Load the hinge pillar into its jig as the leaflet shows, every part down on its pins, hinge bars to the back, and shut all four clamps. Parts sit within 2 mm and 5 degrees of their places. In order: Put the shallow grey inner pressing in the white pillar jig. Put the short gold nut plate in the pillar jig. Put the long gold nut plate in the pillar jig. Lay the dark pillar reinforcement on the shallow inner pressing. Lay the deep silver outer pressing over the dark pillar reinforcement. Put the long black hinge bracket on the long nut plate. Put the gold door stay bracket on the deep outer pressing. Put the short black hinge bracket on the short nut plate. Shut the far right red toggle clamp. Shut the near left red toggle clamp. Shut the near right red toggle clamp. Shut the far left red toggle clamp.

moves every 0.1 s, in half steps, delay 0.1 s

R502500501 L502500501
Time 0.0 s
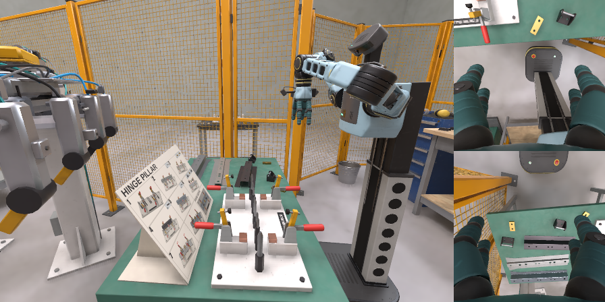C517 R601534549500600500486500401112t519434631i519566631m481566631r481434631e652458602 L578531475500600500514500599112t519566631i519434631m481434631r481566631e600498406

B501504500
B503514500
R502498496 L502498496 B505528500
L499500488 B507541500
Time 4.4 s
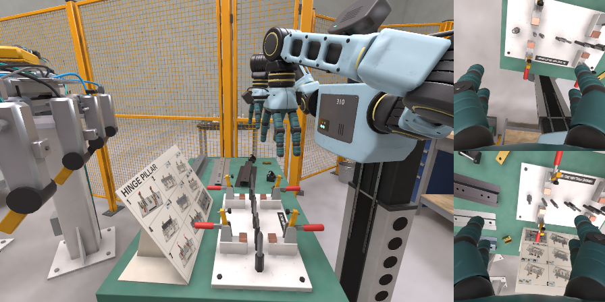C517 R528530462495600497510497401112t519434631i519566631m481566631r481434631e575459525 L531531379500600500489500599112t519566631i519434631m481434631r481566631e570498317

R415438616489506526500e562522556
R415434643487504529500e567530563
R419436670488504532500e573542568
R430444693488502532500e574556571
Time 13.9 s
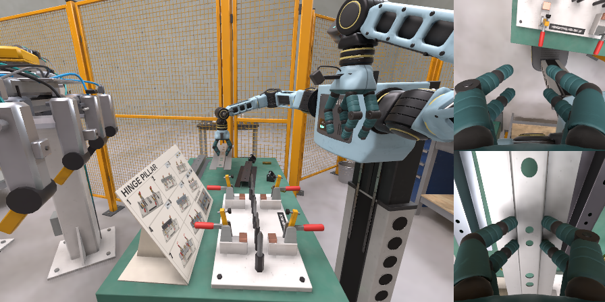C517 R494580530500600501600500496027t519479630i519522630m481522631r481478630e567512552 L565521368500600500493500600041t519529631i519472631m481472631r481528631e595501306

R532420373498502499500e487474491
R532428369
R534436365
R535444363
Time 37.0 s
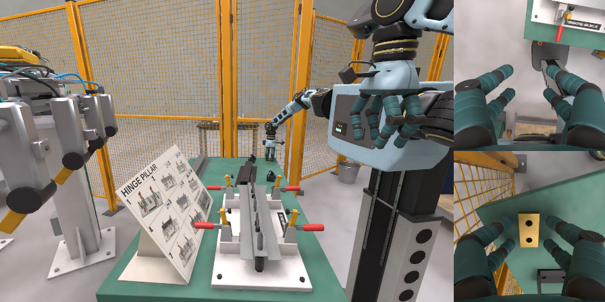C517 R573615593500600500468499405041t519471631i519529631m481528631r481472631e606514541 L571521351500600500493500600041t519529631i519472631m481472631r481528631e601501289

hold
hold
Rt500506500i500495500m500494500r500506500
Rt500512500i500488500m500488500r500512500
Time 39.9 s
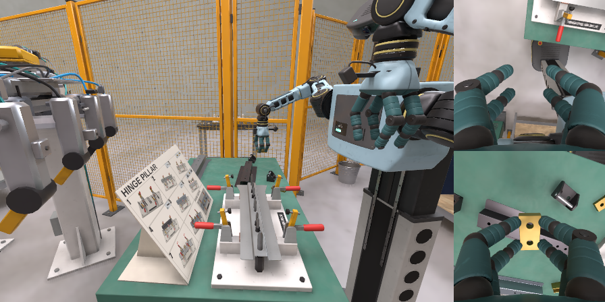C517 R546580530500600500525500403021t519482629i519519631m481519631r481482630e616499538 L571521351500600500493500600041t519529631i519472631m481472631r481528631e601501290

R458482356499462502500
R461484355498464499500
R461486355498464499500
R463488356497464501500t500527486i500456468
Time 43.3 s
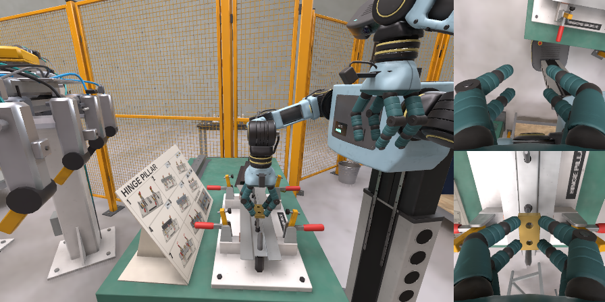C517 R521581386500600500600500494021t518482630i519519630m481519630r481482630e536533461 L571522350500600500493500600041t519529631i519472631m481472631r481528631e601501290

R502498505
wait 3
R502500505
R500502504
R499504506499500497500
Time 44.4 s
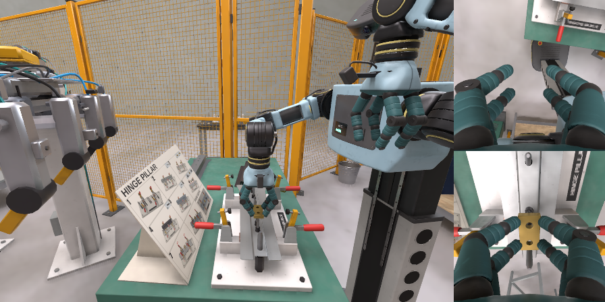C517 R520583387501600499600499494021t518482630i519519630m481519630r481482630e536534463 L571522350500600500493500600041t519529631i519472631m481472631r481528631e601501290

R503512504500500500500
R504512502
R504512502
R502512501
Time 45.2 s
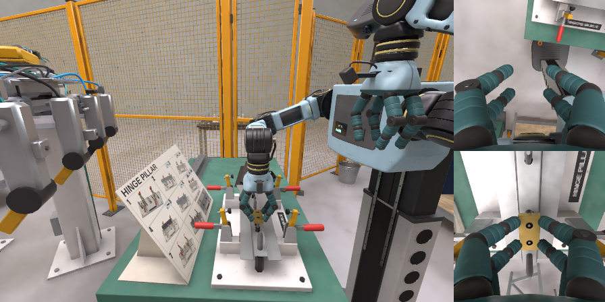C517 R520587387501600499600498494021t518482630i519519630m481519630r481482630e536536462 L571522350500600500493500600041t519529631i519472631m481472631r481528631e601501290

R503514504
R503512504
R503512504
R501512503
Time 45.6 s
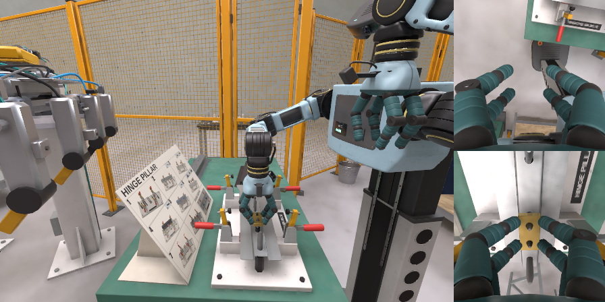C517 R520590387501600499600499494021t518482630i519519630m481519630r481482630e537537463 L571522350500600500493500600041t519529631i519472631m481472631r481528631e601501290

R501512503
R501512503
R503512504
R503510504
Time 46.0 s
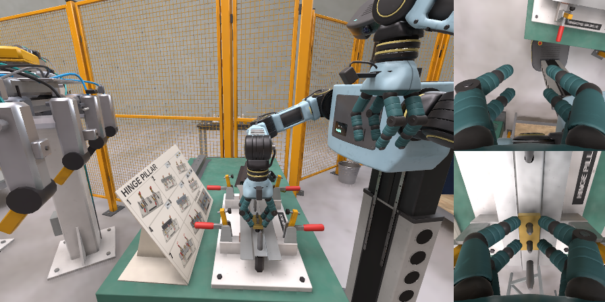C517 R520592387502600499600498494021t518482630i519519630m481519630r481482630e537538462 L571522350500600500493500600041t519529631i519472631m481472631r481528631e601501290

hold
hold
R501498503
hold
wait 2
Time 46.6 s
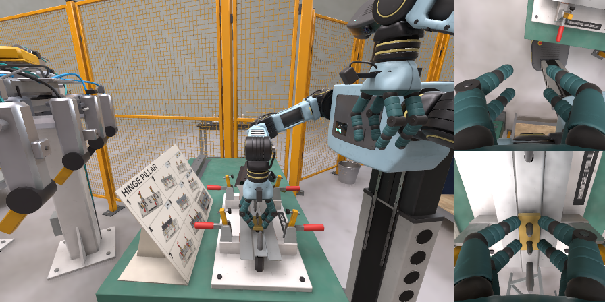C517 R520592387501600499600498494021t518482630i519519630m481519630r481482630e537538462 L571522350500600500493500600041t519529631i519472631m481472631r481528631e601501290

Rt500527488m500456467
hold
Rt500519492i500466480m500466480r500533481
Rt500506498i500489496m500489496r500511496
R503500504t500499500i500502500m500501500r500499500
Rt500497500i500504500m500503500r500497500
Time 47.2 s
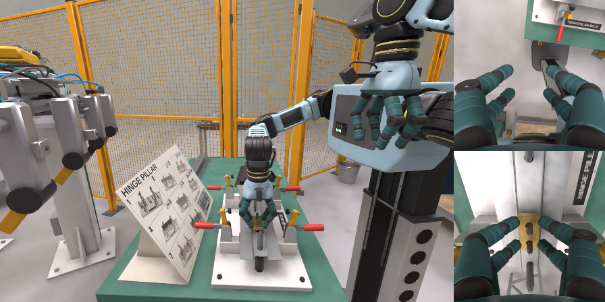C517 R520592387501600499600499494025t518480630i519521630m481521631r481480630e537538462 L571522350500600500493500600041t519529631i519472631m481472631r481528631e601501290

Rt500496500i500504500m500504500r500496500
hold
hold
Rt500498500i500502500m500503500r500498500
R501494503r500498500 L502498505500502500500
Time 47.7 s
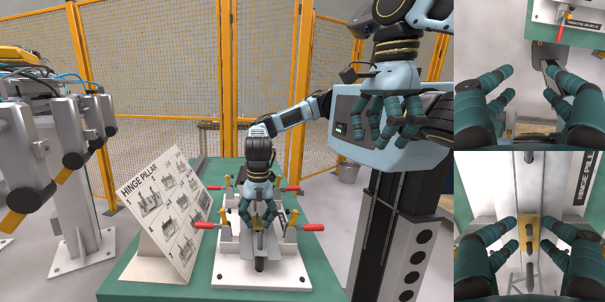C517 R520592387501600499600499494032t518476630i519524630m481524631r481476630e537538463 L571522350500600500493500600041t519529631i519472631m481472631r481528631e601501290

R501480507t500498501i500502501r500498501 L501500521500506500500
R502462519500502500500t500492501i500508501m500508501r500492501 L497502541500514500500
R503442544500504500500t500489501i500512501m500511501r500489501 L495504569500522500500
R502428572500506500500i500510500m500510500r500490500 L492510592500530500500
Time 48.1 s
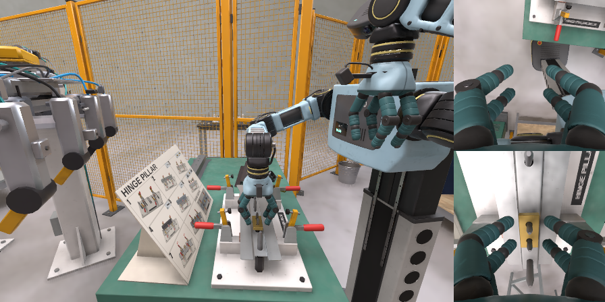C517 R521587389501600499600499493045t518469631i519530631m481531631r481470631e536536465 L571522355500600500499500600041t519529631i519472631m481472631r481528631e596499291

R498424602500508500500 L488518613500538500500
R494428623500510500500 L486528625500542500500e388458571
R489438638501512498500 L488538631502544501500e389462583
R484448644503514499500 L488550631502546501500e393472592
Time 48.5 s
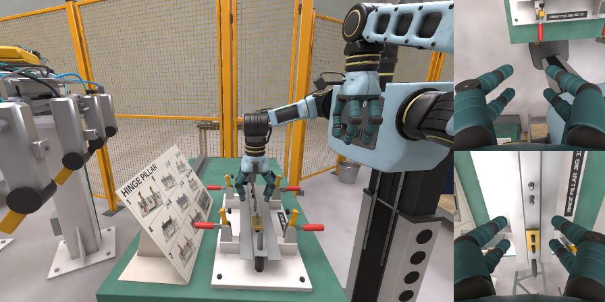C517 R519576406500600498599499488056t518464631i519536631m481536631r481464631e535533481 L568526373500600499520501598041t519529631i519472631m481472631r481528631e578492302

R476456647503514499500 L491562625502544501500
R468464645503516499500 L489572620502542501500
R459470645503516499500 L489584611504538502500
R451476643503516499500 L492596601504536502500
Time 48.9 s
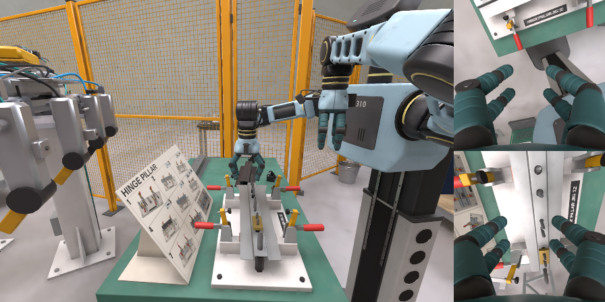C517 R514570429500600498598499480056t518464631i519536631m481537631r481464631e540530500 L566536392501600498542501591041t519529631i519472631m481472631r481528631e562490318

R443480641503514499500 L493608586504532502500
R435484638503514499500 L495614572504526502500
R427490631503514499500 L498612553504520502500
R420492628502516501500 L497604537504514502500e472540538
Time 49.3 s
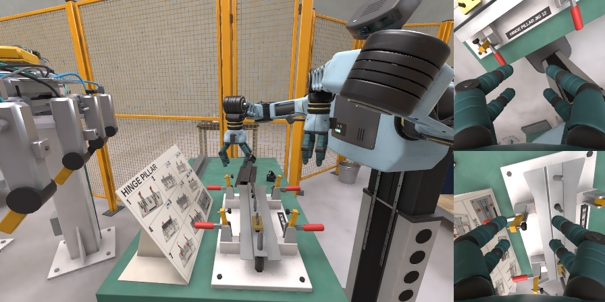C517 R502567454501600499596498471056t518464631i519536631m481537631r481464631e547527513 L564556406500600499557501582041t519529631i519472631m481472631r481528631e553497330

R414496622504516502500 L501586521
R408496617504516502500 L500564509
R407498605504514502500 L502538501
R410498594503512504500 L503518499
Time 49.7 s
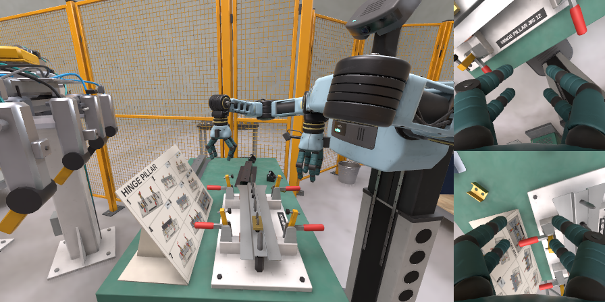C517 R490567470501600499593498464056t518464631i519536631m481537631r481464631e549525516 L564565408500600499558500581041t519529631i519472631m481472631r481528631e550501334

R428500571503510504500
R448498550
R470498528
hold
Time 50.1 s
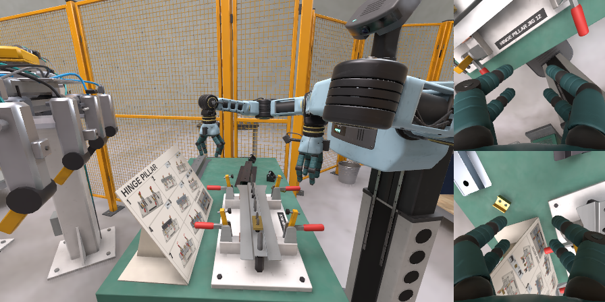C517 R479567480501600499592499460056t518464631i519536631m481537631r481464631e547524514 L564566408500600500559500581041t519529631i519472631m481472631r481528631e550501333

hold
hold
hold
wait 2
R502498496
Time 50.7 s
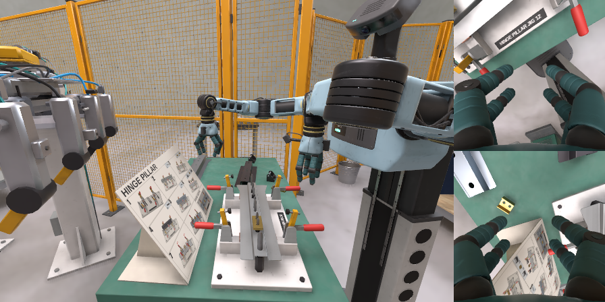C517 R479567481500600500592500460056t518464631i519536631m481537631r481464631e547524514 L564566408500600500559500581041t519529631i519472631m481472631r481528631e550501333

R504498493
hold
hold
hold
hold
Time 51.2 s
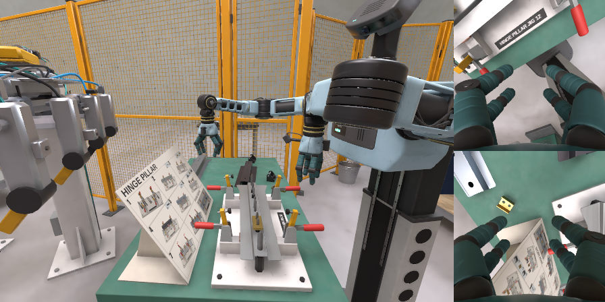C517 R479567480500600500592500460056t518464631i519536631m481537631r481464631e547524514 L564566408500600500559500581041t519529631i519472631m481472631r481528631e550501333

B500499500
B499492500
B496480500
B494466500
B492456500
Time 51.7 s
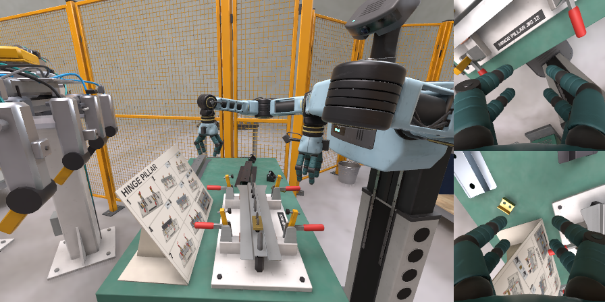C517 R479567483500600501592500460056t518464631i519536631m481537631r481464631e547524522 L564566411500600501559500581041t519529631i519472631m481472631r481528631e551501341

B491449500
B490446500
B490448500
B491454499
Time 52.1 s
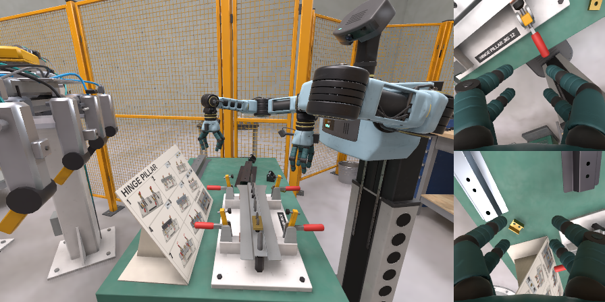C517 R481567508500600500592500460056t518464631i519536631m481537631r481464631e549524544 L566566436500600500559500581041t519529631i519472631m481472631r481528631e552501363

L502500492 B493463499
B496475500
B498489500
hold
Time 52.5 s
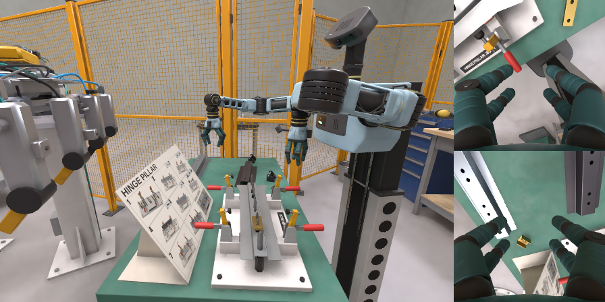C517 R482567522500600500592500460056t518464631i519536631m481537631r481464631e549524555 L567566450500600499559501581041t519529631i519472631m481472631r481528631e553502374

hold
hold
hold
hold
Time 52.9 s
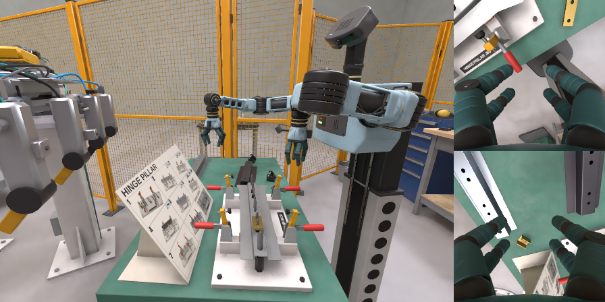C517 R482567521500600500592500460056t518464631i519536631m481537631r481464631e550524555 L567566448500600500559500581041t519529631i519472631m481472631r481528631e553501375

hold
hold
hold
hold
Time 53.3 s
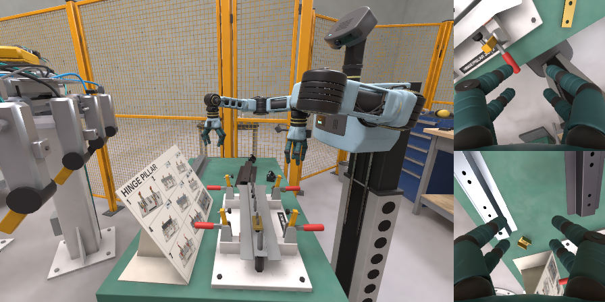C517 R482567521500600500592500460056t518464631i519536631m481537631r481464631e550524555 L567566449500600500559500581041t519529631i519472631m481472631r481528631e553501375

hold
hold
L501500516
L499504533
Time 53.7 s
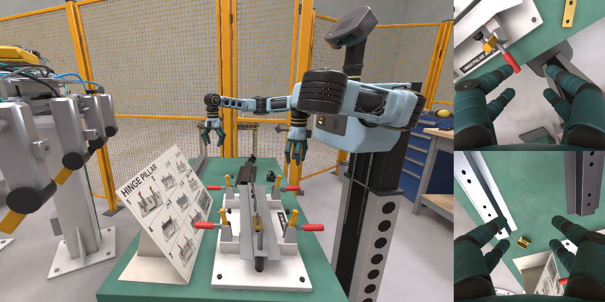C517 R482567521500600500592500460056t518464631i519536631m481537631r481464631e550524555 L567566449500600500559500581041t519529631i519472631m481472631r481528631e553501375

L495512563
L490522587
L489540606
L487560614
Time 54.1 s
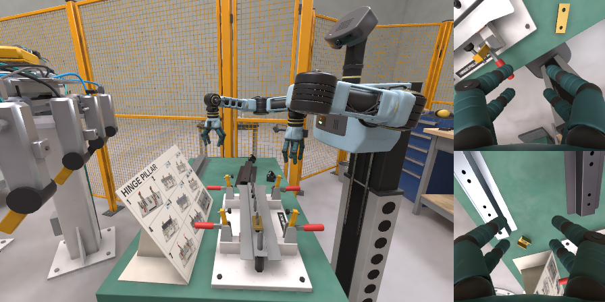C517 R482567521500600500592500460056t518464631i519536631m481537631r481464631e550524555 L565569461500600499559500581041t519529631i519472631m481472631r481528631e550503388

L489580611
L490598600
L493612586
L495622569
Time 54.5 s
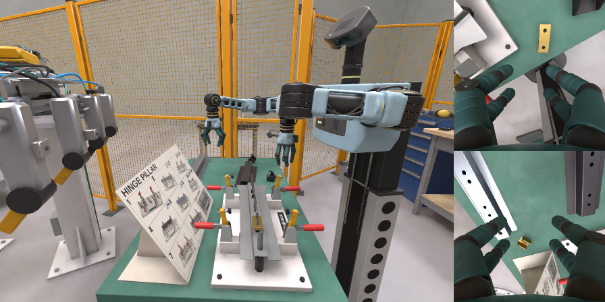C517 R482567521500600500592500460056t518464631i519536631m481537631r481464631e550524555 L563584478501600498559501581041t519529631i519472631m481472631r481528631e549511406

L497622550
L496616534
L499596520
L500572509
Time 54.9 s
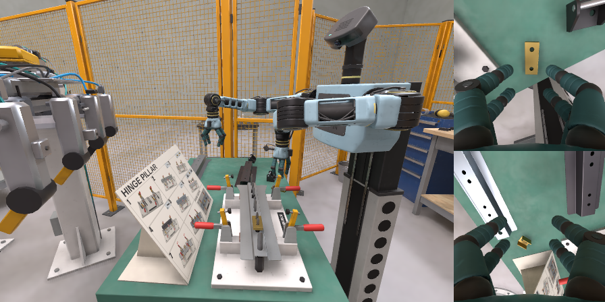C517 R482567521500600500592500460056t518464631i519536631m481537631r481464631e550524555 L562602485501600499559501581041t519529631i519472631m481472631r481528631e551521415

L502544501
hold
hold
hold
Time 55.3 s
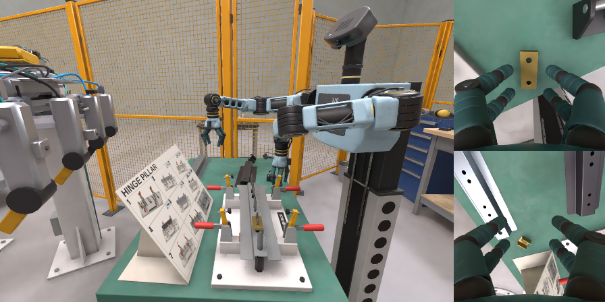C517 R482567521500600500592500460056t518464631i519536631m481537631r481464631e549524555 L562608486500600500559500581041t519529631i519472631m481472631r481528631e551524416

hold
L501514498e503518499
L501526498e505534498
L501536498e507540499
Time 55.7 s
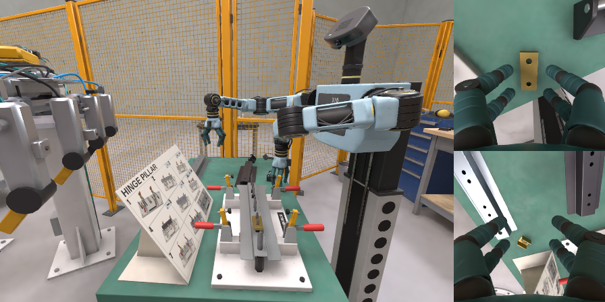C517 R482567521500600500592500460056t518464631i519536631m481537631r481464631e550524555 L562610486500600500559500581041t519529631i519472631m481472631r481528631e552526416

L501538498e507536499
L501532498e507530499
L503526499t500494500i500506500m500506500r500494500e507528499
Lt500488500i500512500m500512500r500488500e505520498
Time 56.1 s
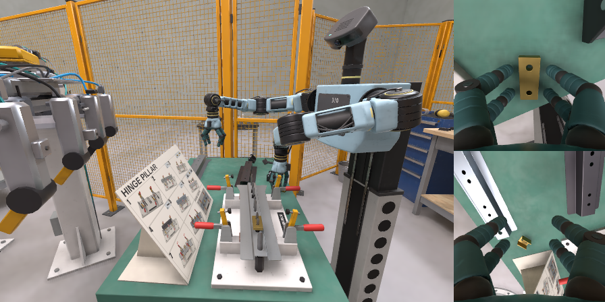C517 R482567521500600500592500460056t518464631i519536631m481537631r481464631e550524555 L562615486500600500559500581039t519528631i519473631m481473631r481527631e553531416

Lt500488500i500512500m500512500r500488500
Lt500494498i500510497m500509497r500490497
Lt500484492i500527487m500527487r500474487
Lt500473484i500542473m500541473r500459473
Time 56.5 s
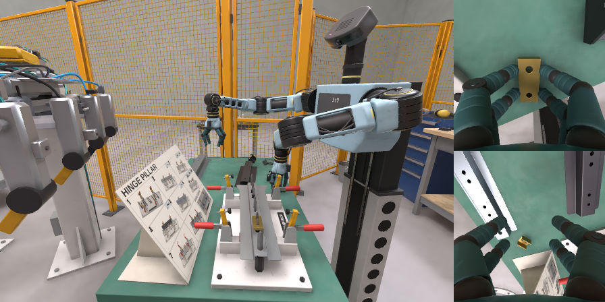C517 R482567521500600500592500460056t518464631i519536631m481537631r481464631e549524555 L562616486500600500559500581022t519519630i519481630m481481630r481519630e553532415

Lt500469483i500544469m500544469r500456469
Lt500471484r500457470
L503500499
L502484496500498500500
L498464495500496500500
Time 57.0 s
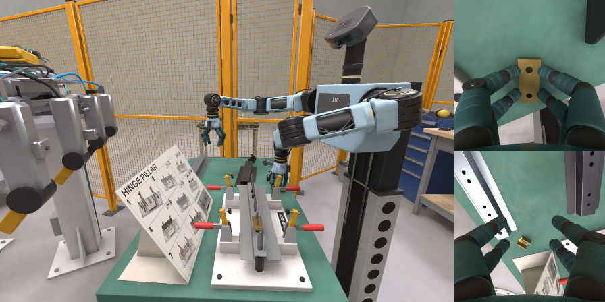C517 R482567521500600500592500460056t518464631i519536631m481537631r481464631e550524555 L562615486500600500558500581021t519518629i519481630m481481630r481518630e553532415

L492432485502484501500
L484406474502470501500
L471388456500448500500
L458384441500428500500
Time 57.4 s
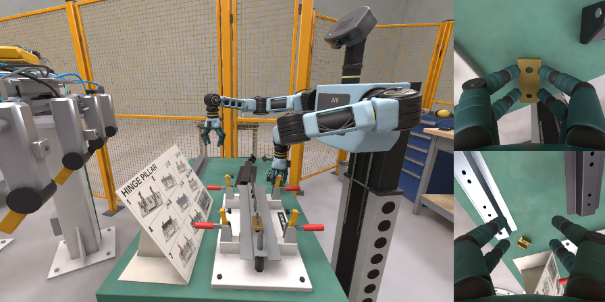C517 R482567521500600500592500460056t518464631i519536631m481537631r481464631e550524555 L560605484499600501550500586021t519518629i519481630m481481630r481518630e550526410

L447392427498412499500
L442406419500402500500
L437422415498396499500
L437434415498394499500
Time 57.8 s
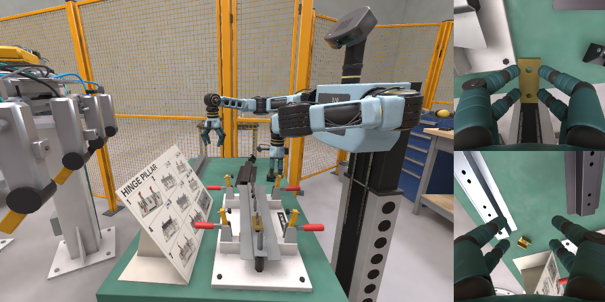C517 R482567521500600500592500460056t518464631i519536631m481537631r481464631e550524555 L552589473499600501506499600021t519518629i519481630m481481630r481518630e548519395

L436446414498394499500
L436456414500394500500
L437466412500394500500
L437472412500394500500
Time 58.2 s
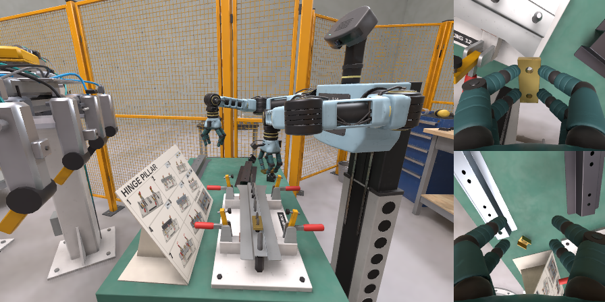C517 R482567521500600500592500460056t518464631i519536631m481537631r481464631e550524555 L540580458499600501444499583021t519518629i519481630m481481630r481518630e550515382

L437480412498394499500
L437486415498394499500
L440496419500400500500
L447508427500410500500
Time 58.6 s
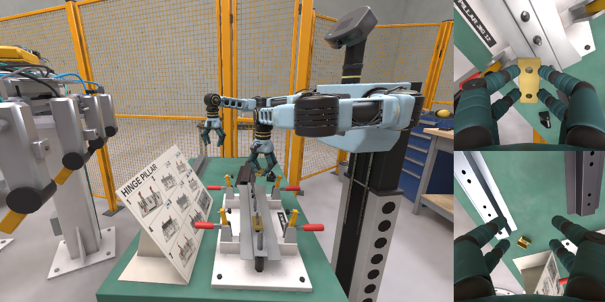C517 R482567521500600500592500460056t518464631i519536631m481537631r481464631e550524555 L530578444500600500408500538021t519518629i519481630m481481630r481518630e553514371

L459522444500432500500
L474528462500454500500
L488524480
L496512489499488502500t500472486
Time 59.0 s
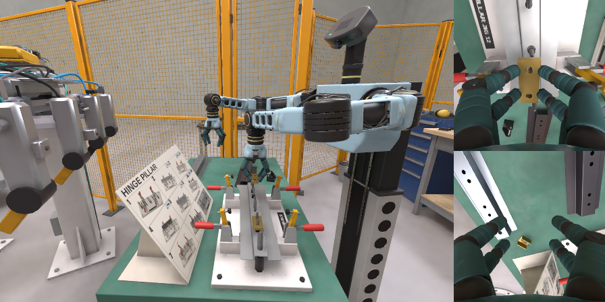C517 R482567521500600500592500460056t518464631i519536631m481537631r481464631e550524555 L524581437500600501400500509021t519518629i519481630m481481630r481518630e555516367

L500504496
hold
hold
hold
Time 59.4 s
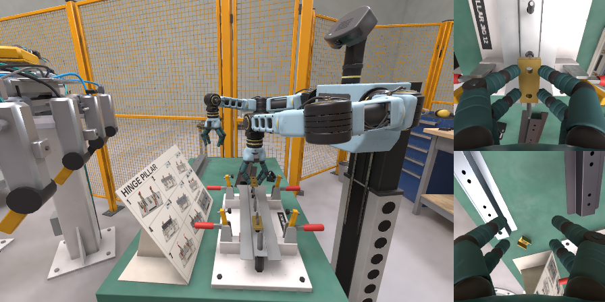C517 R482567521500600500592500460056t518464631i519536631m481537631r481464631e550524555 L524582436499600500400499506021t519518629i519481630m481481630r481518630e555516367

L502502496501502498500
L500504496501502494500
L500508496
L499510497
L501512498
